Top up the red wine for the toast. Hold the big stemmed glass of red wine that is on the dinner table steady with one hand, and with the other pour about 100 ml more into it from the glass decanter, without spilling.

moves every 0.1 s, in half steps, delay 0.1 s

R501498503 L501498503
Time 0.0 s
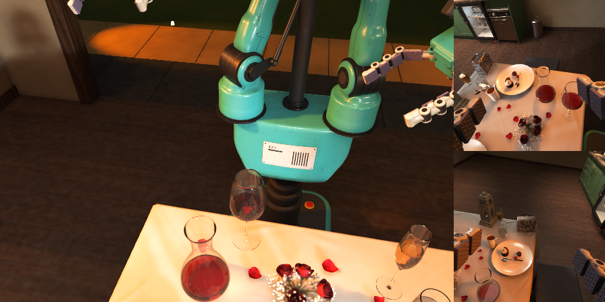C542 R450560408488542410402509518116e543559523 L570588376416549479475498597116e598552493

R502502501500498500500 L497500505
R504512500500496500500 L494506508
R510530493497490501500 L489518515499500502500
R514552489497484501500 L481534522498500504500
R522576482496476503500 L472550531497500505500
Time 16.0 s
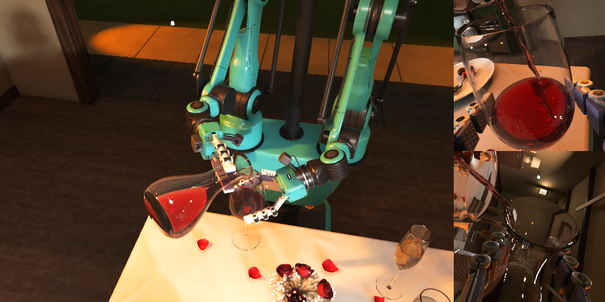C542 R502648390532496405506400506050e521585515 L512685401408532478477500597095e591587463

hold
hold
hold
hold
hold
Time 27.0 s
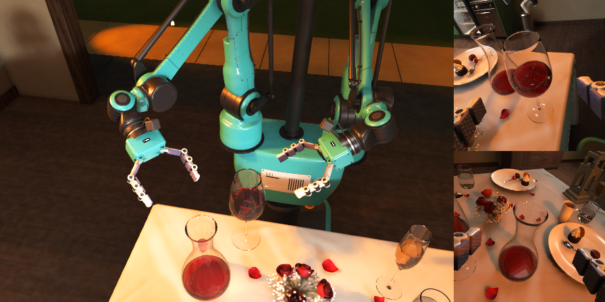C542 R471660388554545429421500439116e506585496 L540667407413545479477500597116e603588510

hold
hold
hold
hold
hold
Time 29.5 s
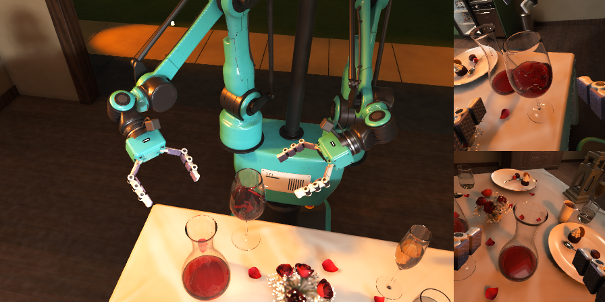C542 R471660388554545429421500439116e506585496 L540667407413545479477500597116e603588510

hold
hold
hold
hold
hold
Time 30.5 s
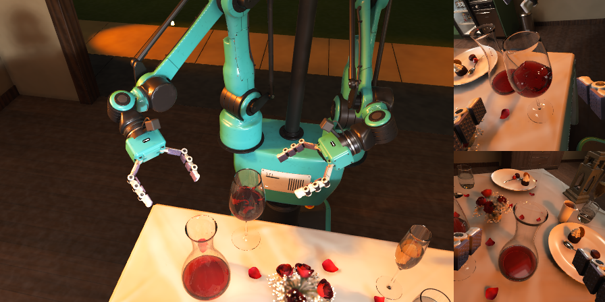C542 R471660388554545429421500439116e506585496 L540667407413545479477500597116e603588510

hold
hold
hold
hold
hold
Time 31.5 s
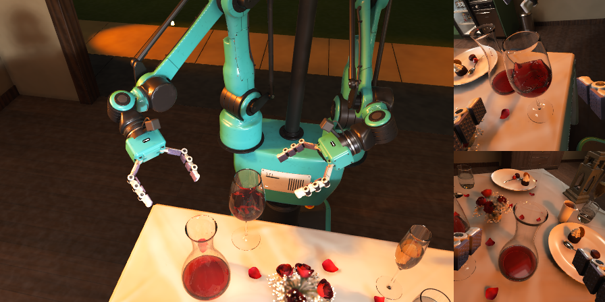C542 R471660388554545429421500439116e506585496 L540667407413545479477500597116e603588510

hold
hold
hold
hold
hold
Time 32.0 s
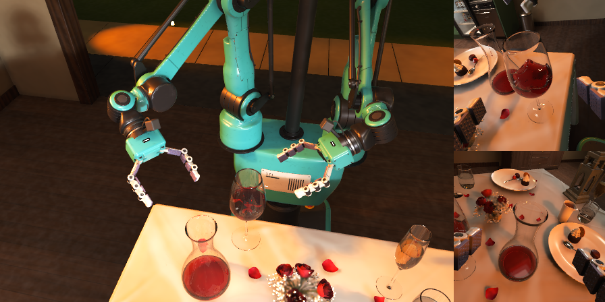C542 R471660388554545429421500439116e506585496 L540667407413545479477500597116e603588510

hold
hold
hold
hold
hold
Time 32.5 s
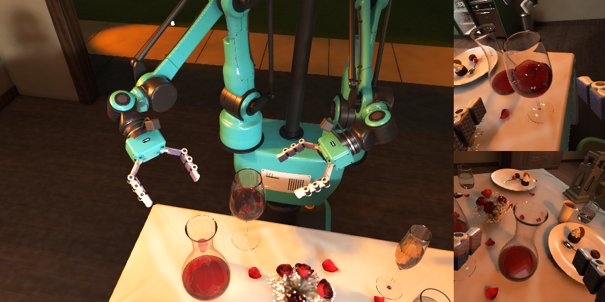C542 R471660388554545429421500439116e506585496 L540667407413545479477500597116e603588510

hold
hold
hold
hold
hold
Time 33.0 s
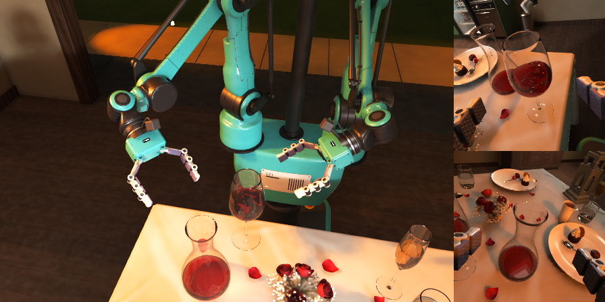C542 R471660388554545429421500439116e506585496 L540667407413545479477500597116e603588510

hold
hold
hold
hold
hold
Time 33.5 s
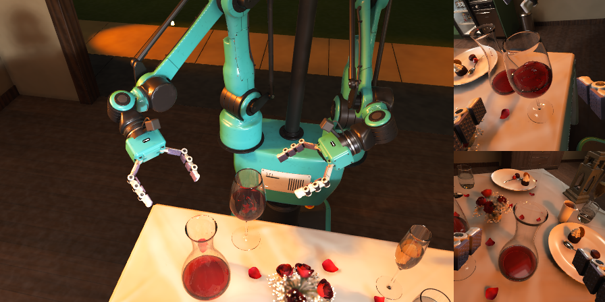C542 R471660388554545429421500439116e506585496 L540667407413545479477500597116e603588510

hold
hold
hold
hold
hold
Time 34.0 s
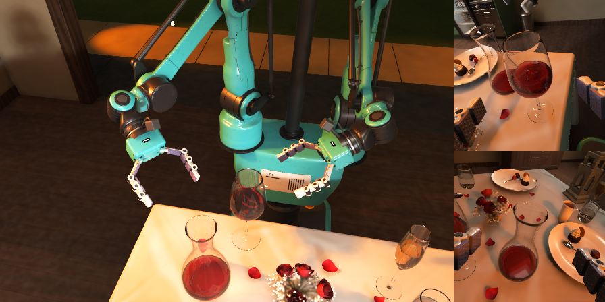C542 R471660388554545429421500439116e506585496 L540667407413545479477500597116e603588510

hold
hold
hold
hold
hold
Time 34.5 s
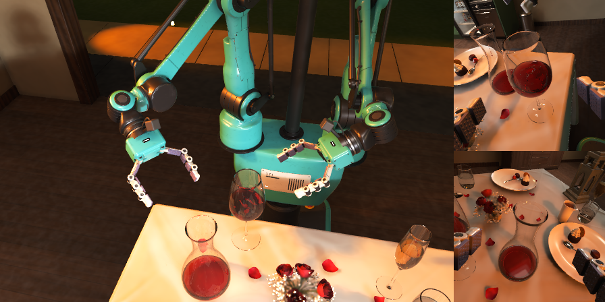C542 R471660388554545429421500439116e506585496 L540667407413545479477500597116e603588510

hold
hold
hold
hold
hold
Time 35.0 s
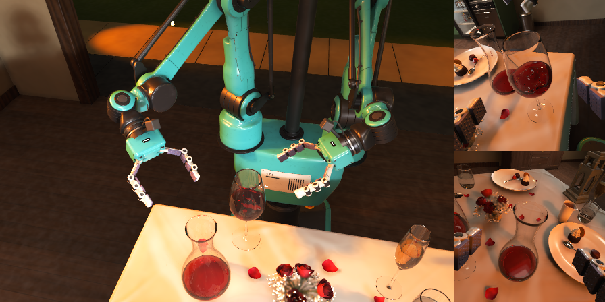C542 R471660388554545429421500439116e506585496 L540667407413545479477500597116e603588510

hold
hold
hold
hold
hold
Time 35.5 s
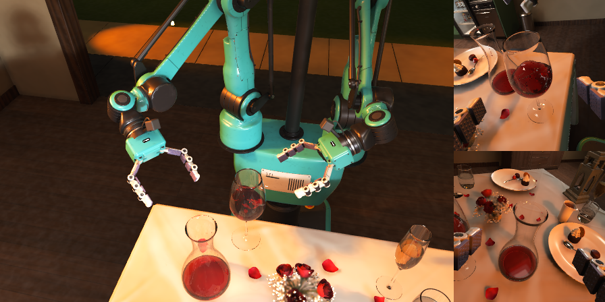C542 R471660388554545429421500439116e506585496 L540667407413545479477500597116e603588510

hold
hold
hold
hold
hold
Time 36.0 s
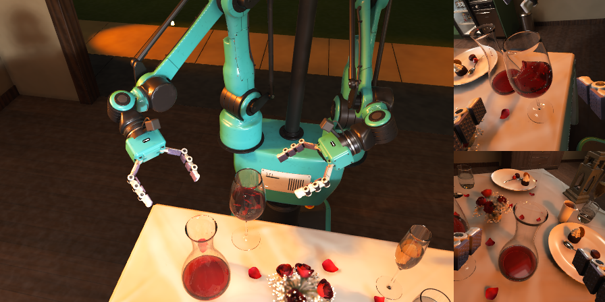C542 R471660388554545429421500439116e506585496 L540667407413545479477500597116e603588510

hold
hold
hold
hold
hold
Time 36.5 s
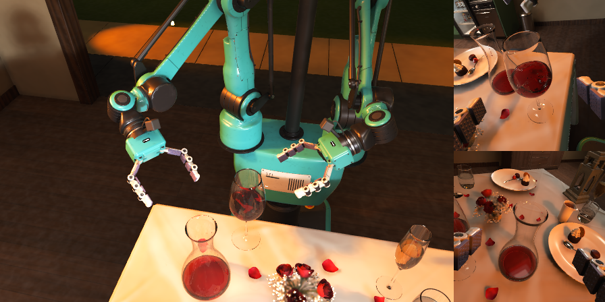C542 R471660388554545429421500439116e506585496 L540667407413545479477500597116e603588510

hold
hold
hold
hold
hold
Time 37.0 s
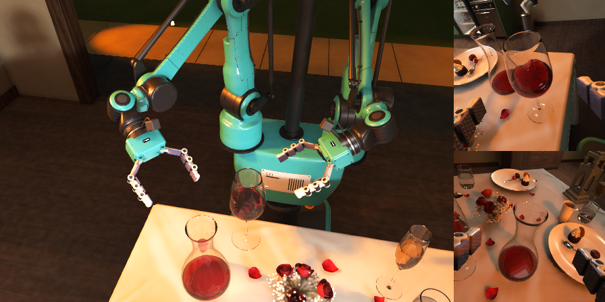C542 R471660388554545429421500439116e506585496 L540667407413545479477500597116e603588510

hold
hold
hold
hold
hold
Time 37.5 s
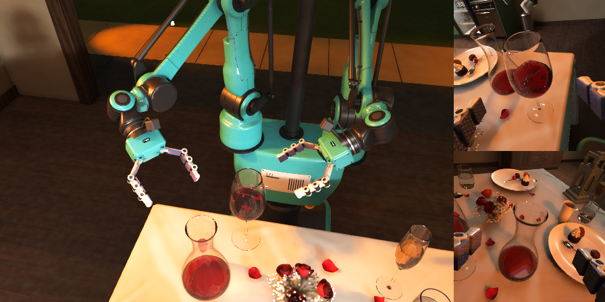C542 R471660388554545429421500439116e506585496 L540667407413545479477500597116e603588510

hold
hold
hold
hold
hold
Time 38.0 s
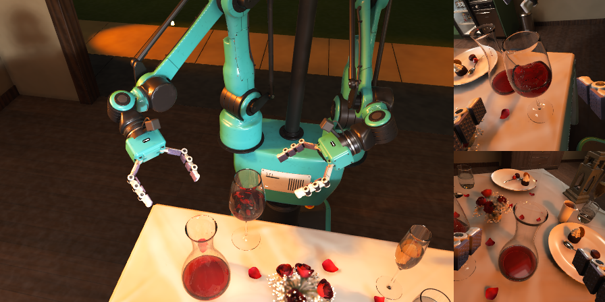C542 R471660388554545429421500439116e506585496 L540667407413545479477500597116e603588510

hold
hold
hold
hold
hold
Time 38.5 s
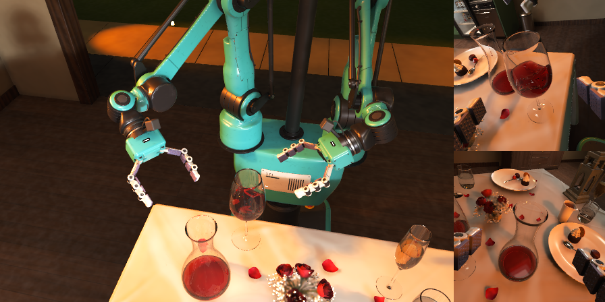C542 R471660388554545429421500439116e506585496 L540667407413545479477500597116e603588510

hold
hold
hold
hold
hold
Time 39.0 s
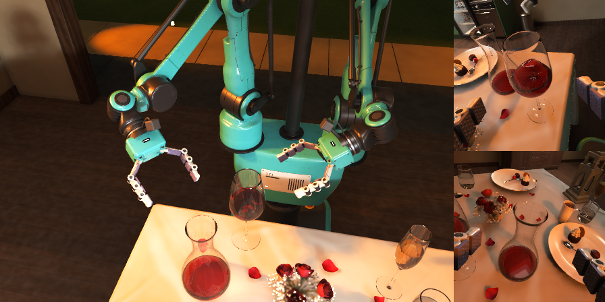C542 R471660388554545429421500439116e506585496 L540667407413545479477500597116e603588510

hold
hold
hold
hold
hold
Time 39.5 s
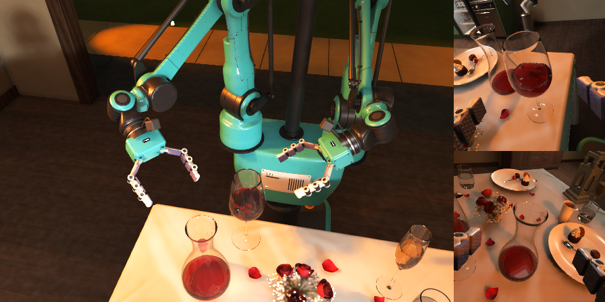C542 R471660388554545429421500439116e506585496 L540667407413545479477500597116e603588510

hold
hold
hold
hold
hold
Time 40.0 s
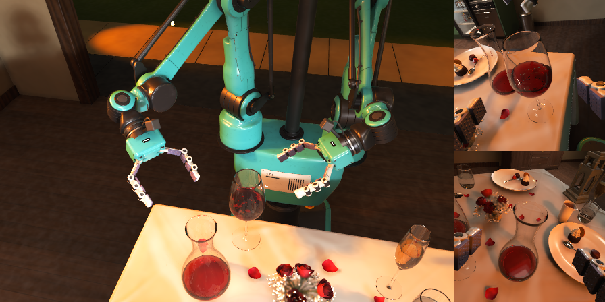C542 R471660388554545429421500439116e506585496 L540667407413545479477500597116e603588510

hold
hold
hold
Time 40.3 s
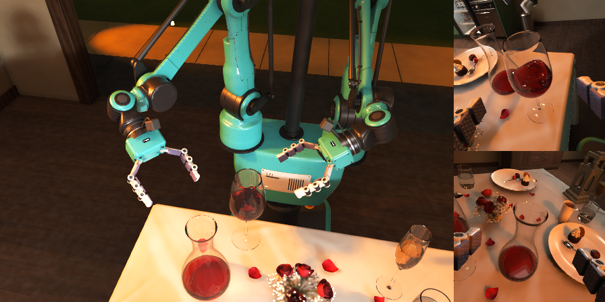C542 R471660388554545429421500439116e506585496 L540667407413545479477500597116e603588510

hold
hold
hold
hold
hold
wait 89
done
